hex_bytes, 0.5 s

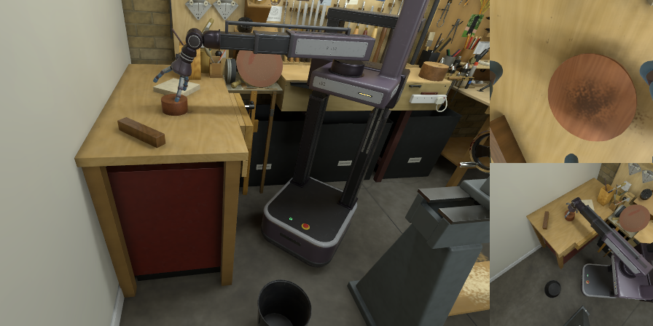R -297 467 1241, -43 90 3, 90 43 -5, 142, tips 0 -82 147, 71 41 147, -71 41 147. Camera 1473, 4 57 82, 100 -7 0

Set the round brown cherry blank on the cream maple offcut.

8018CD9B27E57FF800000800800800800800800800800800
